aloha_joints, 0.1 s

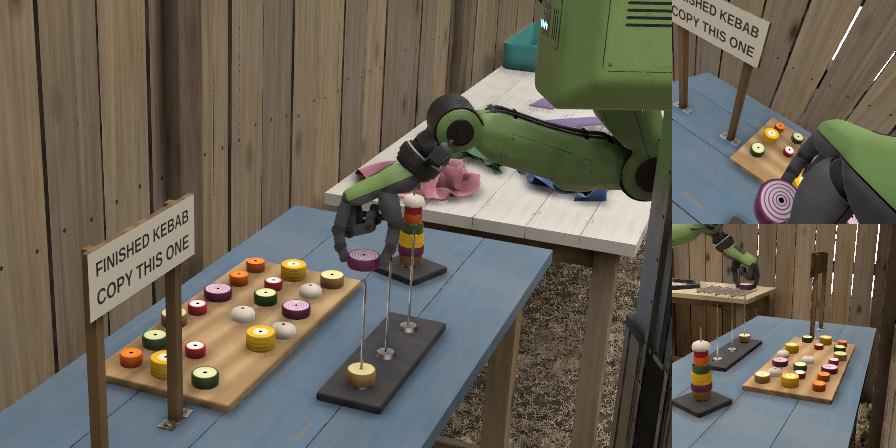R joints -31 6 139 -69 27, 316 -166 217, 7 20 -98, 95 -32 1, 26, tips 15 18 124, 15 74 125, 6 45 63, -10 44 55. Torso joints 926. Base. Camera 485 1280 802, -8 -93 -35, -100 8 3
[-0.543, 0.103, 2.431, -1.209, 0.478, 0.27, 0.015, 0.018, 0.124, 0.015, 0.074, 0.125, 0.006, 0.045, 0.063, -0.010, 0.044, 0.055, 0.926, 0.000, 0.000, 0.000]

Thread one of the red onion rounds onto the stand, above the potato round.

[-0.561, 0.095, 2.404, -1.165, 0.468, 0.11, 0.015, 0.026, 0.123, 0.016, 0.065, 0.124, 0.006, 0.045, 0.063, -0.010, 0.044, 0.056, 0.926, 0.000, 0.000, 0.000]
